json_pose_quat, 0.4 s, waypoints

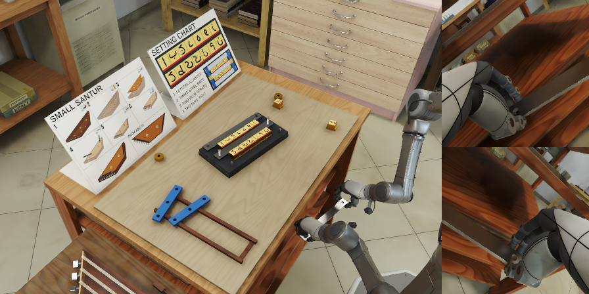R 426 -228 500, 17 -8 -98, 96 -21 18, 22, tips 16 33 133, 26 71 135, 7 71 134, -11 47 60. L 480 -5 494, 16 -8 -98, -96 21 -17, 22, tips 16 -34 134, 25 -71 135, 8 -71 135, -11 -47 60. Base. Camera 222 919 1843, 41 -59 -70, -82 -57 0
{"right": {"position": [0.426, -0.228, 0.500], "rotation": [0.083, 0.778, 0.622, 0.040], "gripper": 0.022, "thumb": [0.016, 0.033, 0.133], "index": [0.026, 0.071, 0.135], "middle": [0.007, 0.071, 0.134], "ring": [-0.011, 0.047, 0.060]}, "left": {"position": [0.480, -0.005, 0.494], "rotation": [0.038, -0.622, 0.778, -0.082], "gripper": 0.022, "thumb": [0.016, -0.034, 0.134], "index": [0.025, -0.071, 0.135], "middle": [0.008, -0.071, 0.135], "ring": [-0.011, -0.047, 0.060]}, "base": [0.000, 0.000, 0.000]}

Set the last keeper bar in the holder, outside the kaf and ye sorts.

{"right": {"position": [0.401, -0.190, 0.514], "rotation": [0.060, 0.749, 0.658, 0.045], "gripper": 0.007, "thumb": [0.014, 0.068, 0.118], "index": [0.023, 0.051, 0.128], "middle": [0.006, 0.053, 0.126]}, "left": {"position": [0.434, 0.036, 0.512], "rotation": [0.045, -0.656, 0.751, -0.059], "gripper": 0.007, "thumb": [0.018, -0.071, 0.116], "index": [0.023, -0.051, 0.128], "middle": [0.006, -0.053, 0.127], "ring": [-0.011, -0.046, 0.060]}}
